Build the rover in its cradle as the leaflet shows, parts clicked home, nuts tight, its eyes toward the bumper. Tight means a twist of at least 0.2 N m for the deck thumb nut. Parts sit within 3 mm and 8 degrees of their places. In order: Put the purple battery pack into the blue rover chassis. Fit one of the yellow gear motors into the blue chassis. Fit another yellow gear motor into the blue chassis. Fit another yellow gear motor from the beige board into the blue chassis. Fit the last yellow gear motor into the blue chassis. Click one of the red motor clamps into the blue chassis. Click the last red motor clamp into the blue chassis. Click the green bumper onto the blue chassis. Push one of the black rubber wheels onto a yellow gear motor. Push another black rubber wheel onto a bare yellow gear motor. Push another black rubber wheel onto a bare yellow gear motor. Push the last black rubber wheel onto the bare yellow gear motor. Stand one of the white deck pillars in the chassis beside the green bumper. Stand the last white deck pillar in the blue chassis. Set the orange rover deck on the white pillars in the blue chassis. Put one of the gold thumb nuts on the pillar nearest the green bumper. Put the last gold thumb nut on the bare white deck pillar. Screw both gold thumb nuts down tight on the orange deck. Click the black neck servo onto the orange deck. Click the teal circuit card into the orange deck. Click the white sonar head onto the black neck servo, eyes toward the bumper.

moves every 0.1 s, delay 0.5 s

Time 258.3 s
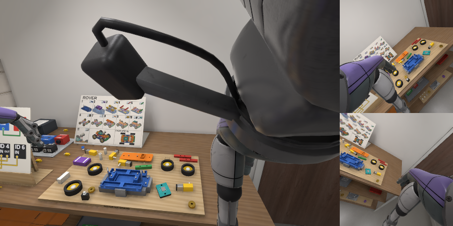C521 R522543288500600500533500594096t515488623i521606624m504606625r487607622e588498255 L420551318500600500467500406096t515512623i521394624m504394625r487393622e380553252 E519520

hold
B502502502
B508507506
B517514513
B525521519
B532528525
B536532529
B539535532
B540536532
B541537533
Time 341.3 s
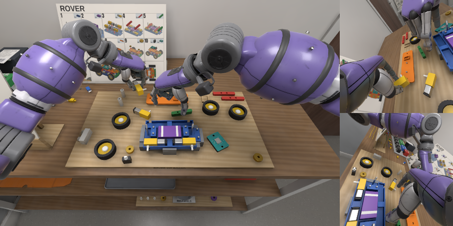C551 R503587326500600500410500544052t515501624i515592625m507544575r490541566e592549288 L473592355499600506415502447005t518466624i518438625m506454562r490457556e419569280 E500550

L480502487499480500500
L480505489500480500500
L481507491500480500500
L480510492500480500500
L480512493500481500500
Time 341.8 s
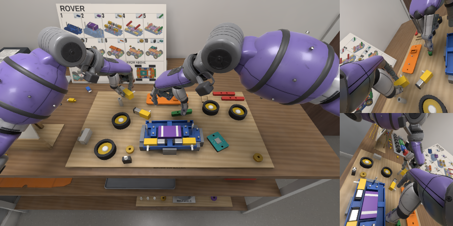C550 R503587326500600500410500544052t515501624i515592625m507544575r490541566e592549288 L463591347497600505439502421005t518466624i518438625m506454562r490457556e410573270 E500550

L479513494500480500500
L480513494500480500500
L480513494500480501500
L481513495500481501500
L485515496500485500500
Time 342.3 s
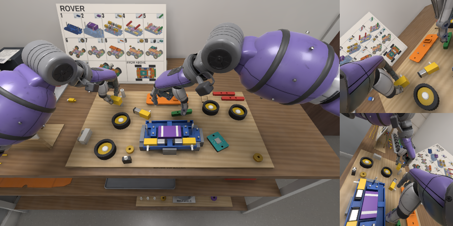C551 R503587326500600500410500544052t515501624i515592625m507544575r490541566e592549288 L454595342496600504468503405005t518466624i518438625m506454562r490457556e405575264 E500550

L490517497500491500500
L495512499500495501500
hold
hold
hold
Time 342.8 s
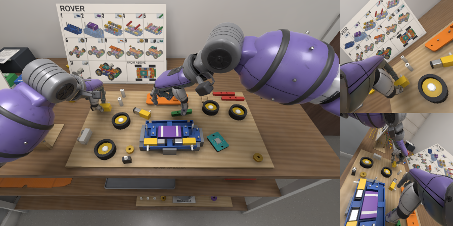C550 R503587326500600500410500544052t515501624i515592625m507544575r490541566e592549288 L443603339495600503504503400005t518466624i518438625m506454562r490457556e404579256 E500550

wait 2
L500501500499501500500
L500503500
L500504500499501500500
L500503500499501500500
L500502500
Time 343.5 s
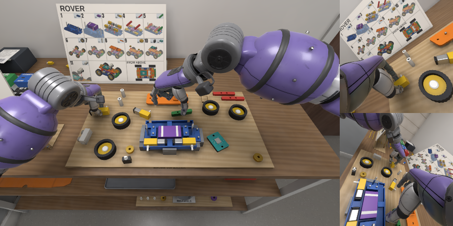C551 R503587326500600500410500544052t515501624i515592625m507544575r490541566e592549288 L441606339494600502509503400005t518466624i518438625m506454562r490457556e404580255 E500550

hold
hold
hold
R500494503495501503500 Lt501487496i500514495
R500488505489503505500 Lt500501500i500501500
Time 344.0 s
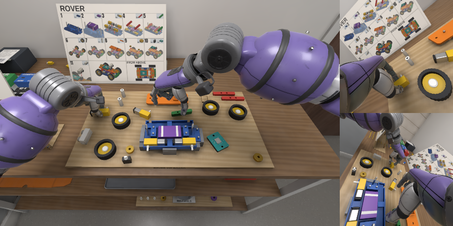C551 R503587326500600500410500544052t515501624i515592625m507544575r490541566e592549288 L441607339494600501507501400005t518466624i518438625m506454562r490457556e404580255 E500550

R500484507486504506500 Li500499500
R500483507484505507500 L500499500t500501500i501498500
R500482508483505508500 Lt500501500i501498500
R501482508483505508500 Lt500502500i501498500
R500482506483505508500 L500498500t499507500i499495500m500501504r500501504
R500482506483505507500e494495504 L500497500t498506500i498496500m500501506r500501505
